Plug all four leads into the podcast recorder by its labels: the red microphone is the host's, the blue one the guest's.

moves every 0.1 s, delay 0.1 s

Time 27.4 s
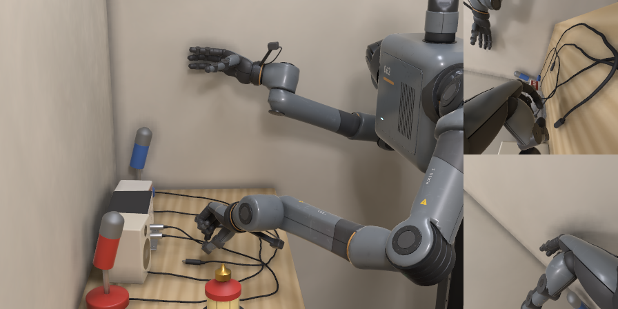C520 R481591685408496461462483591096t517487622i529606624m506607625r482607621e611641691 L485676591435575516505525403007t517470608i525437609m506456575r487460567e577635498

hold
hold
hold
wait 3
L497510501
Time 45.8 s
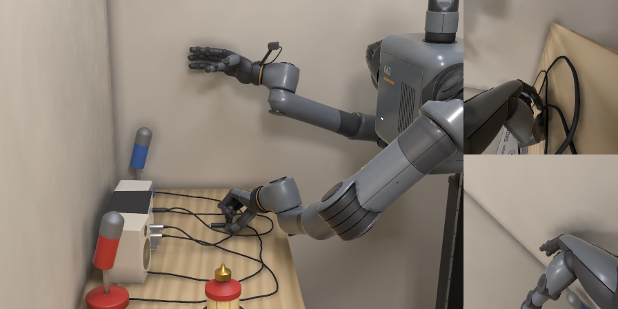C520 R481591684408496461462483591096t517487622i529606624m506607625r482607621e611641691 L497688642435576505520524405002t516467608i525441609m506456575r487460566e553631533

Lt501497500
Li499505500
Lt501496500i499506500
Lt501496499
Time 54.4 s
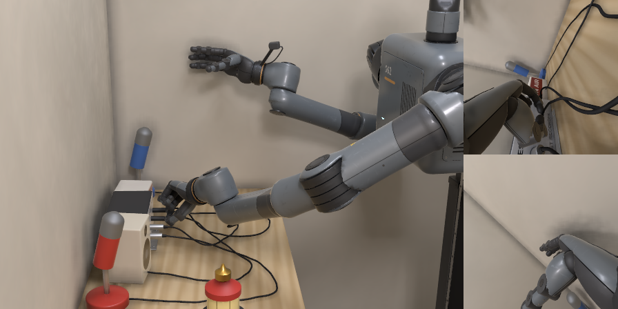C520 R482591685408496461462483591096t517487622i529606624m506607625r482607621e611641691 L460679632436577506520524405000t517465607i524447609m506456567r487460559e544620538

L492502496
L496501497m500499498r500499499
L498500498
hold
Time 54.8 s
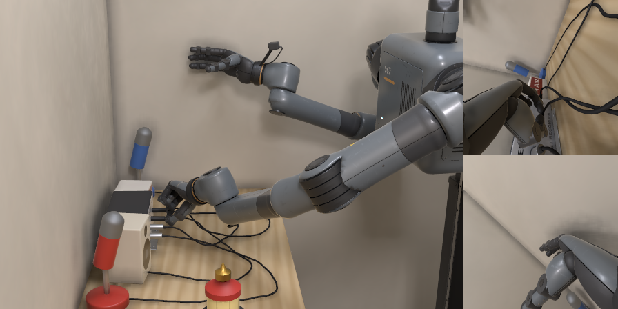C520 R481591685408496461462483591096t517487622i529606624m506607625r482607621e611641691 L460679632436577506520524405000t517465608i524447609m506455564r487458557e544620538

hold
hold
hold
L499500499
L501499500
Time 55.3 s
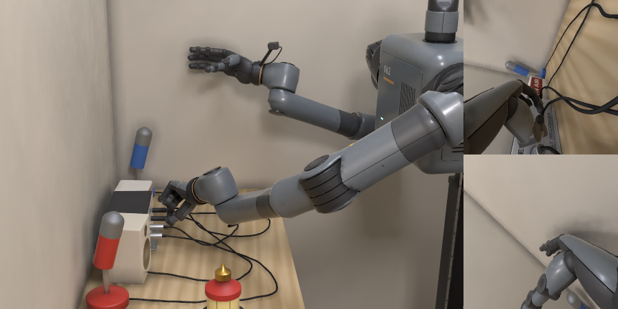C520 R481591685408496461462483591096t517487622i529606624m506607625r482607621e611641691 L460679632436577506520524405000t517464608i524447609m506455564r487458557e544620537

hold
L501500500
hold
hold
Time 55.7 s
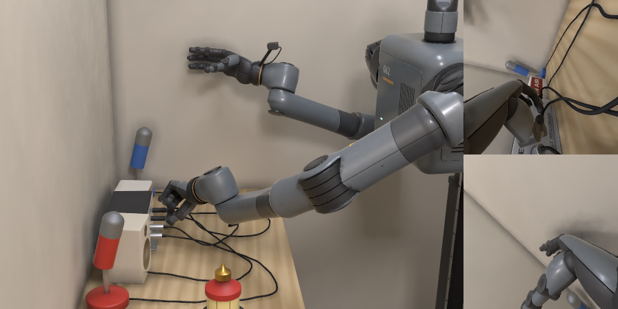C520 R481591685408496461462483591096t517487622i529606624m506607625r482607621e611641691 L460679632436577505521524405000t516464608i524447609m506455564r487458557e544620537

hold
hold
L501499500
hold
hold
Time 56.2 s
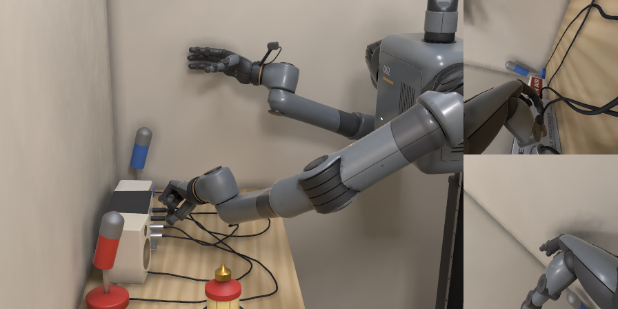C520 R481591685408496461462483591096t517487622i529606624m506607625r482607621e611641691 L460679632436577505521524405000t516464608i524447609m506455564r487458557e544620537

L502500501
hold
L502499500
hold
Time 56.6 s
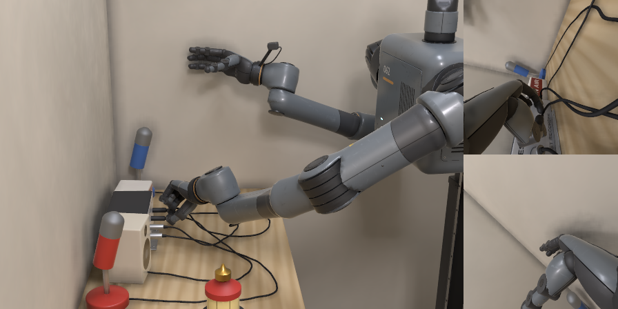C520 R481591685408496461462483591096t517487622i529606624m506607625r482607621e611641691 L461679632436577505521524405000t516464608i524448609m506455564r487458557e544620537

hold
L501500500i499511493r500499499
Lt503492496i500506495m500501502r500500501
Lt502500498i500498498m500500506r500501505
Lt502505500i501492500m500502508r500502510
Lt501506500i501490500m500501509
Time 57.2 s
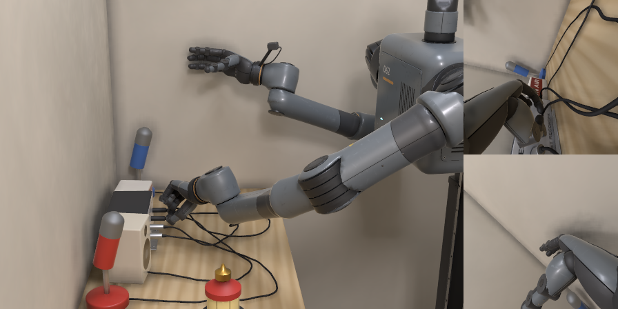C520 R481591685408496461462483591096t517487622i529606624m506607625r482607621e611641691 L461679632436577506521524405000t517464607i525447608m506456567r487459560e544620537

Lm500500506
Li500497500
hold
L501498500t500501500i500499500
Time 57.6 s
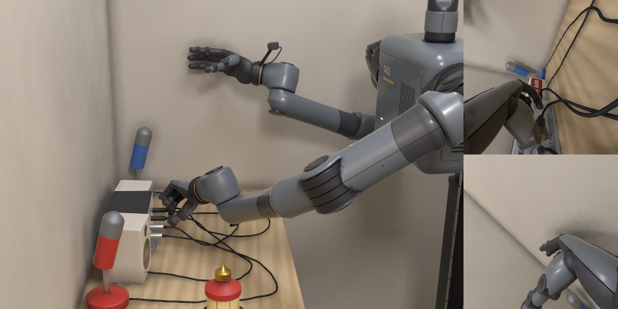C520 R481591685408496461462483591096t517487622i529606624m506607625r482607621e611641691 L461679632436577506521524405006t517469608i525438609m506456575r487459567e544620537

L505489500t500501500
L511479501t500502500i500498500
L518474501t500507500i501493500e490477481
L525473501500500499500t500512501i501488500
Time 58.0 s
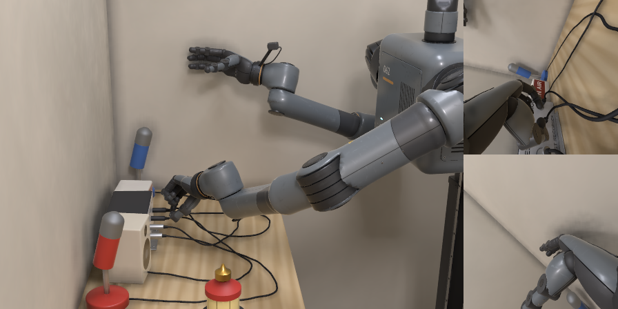C520 R481591685408496461462483591096t517487622i529606624m506607625r482607621e611641691 L464673632436577506521524405008t517471608i525436609m506456575r487459567e541614531

L534471501500500497500t500514503i501486502
L542470501500500496500t500511502i501490502
L544469501500500496500t500506500
L542471501499500496500
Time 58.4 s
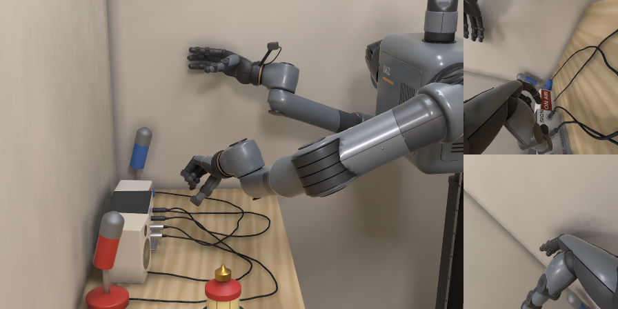C520 R481591685408496461462483591096t517487622i529606624m506607625r482607621e611641691 L480660632439579506522524405030t517485610i527422610m506456575r487459567e539604522

L533477502499500497500
L523484502500500498500
L512492501e498492499
Le498494501
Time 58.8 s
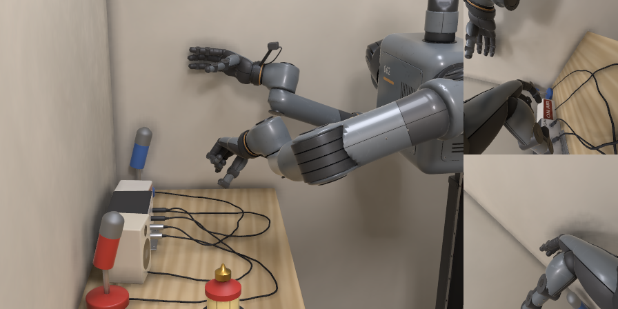C520 R481591685408496461462483591096t517487622i529606624m506607625r482607621e611641691 L493651633442581506522523405031t517486609i527421611m506456575r487459567e538599519

hold
hold
hold
hold
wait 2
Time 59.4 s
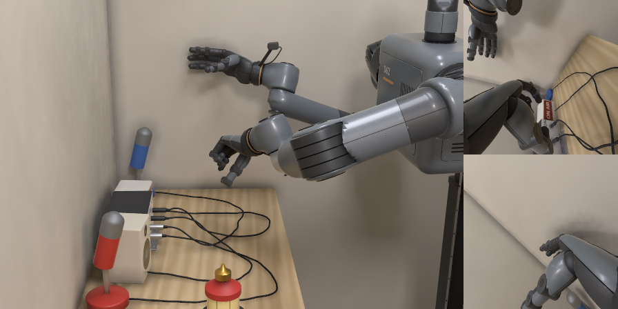C520 R481591685408496461462483591096t517487622i529606624m506607625r482607621e611641691 L493651633442581506522523405031t517486609i527421611m506456575r487459567e537598520

hold
L499499499
hold
hold
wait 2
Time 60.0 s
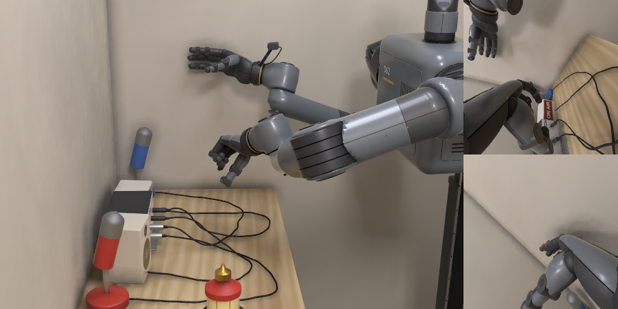C520 R481591685408496461462483591096t517487622i529606624m506607625r482607621e611641691 L493651632442581506522523405031t517486609i527421611m506456575r487459567e537598519

hold
hold
hold
hold
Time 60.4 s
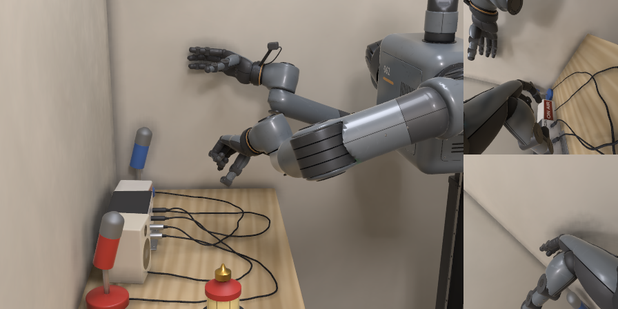C520 R481591685408496461462483591096t517487622i529606624m506607625r482607621e611641691 L493651632442581506522523405031t517486609i527421611m506456575r487459567e537598519

hold
hold
hold
hold
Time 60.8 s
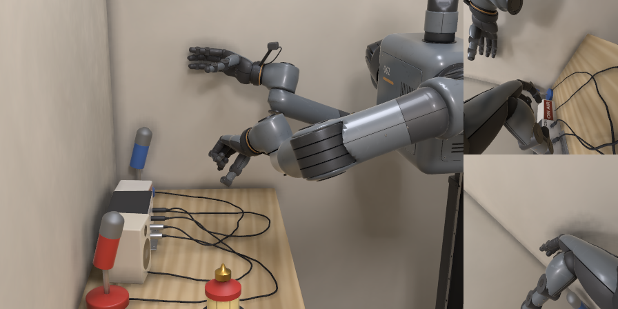C520 R481591685408496461462483591096t517487622i529606624m506607625r482607621e611641691 L493651632442581506522523405031t517486609i527421611m506456575r487459567e537598519

done
